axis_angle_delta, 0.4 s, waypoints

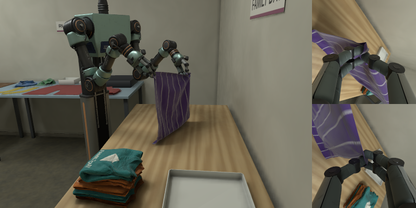R 547 -175 370, 68 24 -69, 73 -22 65, 0, tips 0 -3 142, 12 6 145, -12 5 144. L 546 181 322, 68 -24 -70, 62 -33 71, 0, tips 0 3 141, 12 -7 144, -12 -7 144. Base. Camera 1266 -1115 565, -57 77 -28, 81 59 -3

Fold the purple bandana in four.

right position: 4.3 0.0 -4.1; rotation: -0.31 -0.83 -0.47 1.5; thumb: 0.0 1.6 -1.0; index: 0.0 -1.4 -0.7; middle: 0.0 -1.3 -0.7
left position: 4.4 0.0 -3.9; rotation: -0.44 -0.33 0.83 3.0; thumb: 0.0 -1.4 -0.8; index: 0.0 1.3 -0.6; middle: 0.0 1.4 -0.7
base: 0.0 0.0 0.0
